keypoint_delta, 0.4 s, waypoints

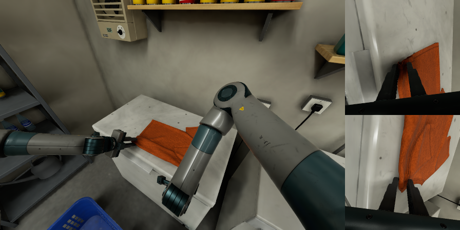R 102 605 282, 35 71 62, 34 -71 62, 22. L -232 606 468, 34 71 62, 34 -71 62, 22. Base. Head 9 40. Camera 630, 0 65 76, 100 0 0

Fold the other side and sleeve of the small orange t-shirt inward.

R492479487492512483494518488 L492480486494516490492511486 B500500500 E500500
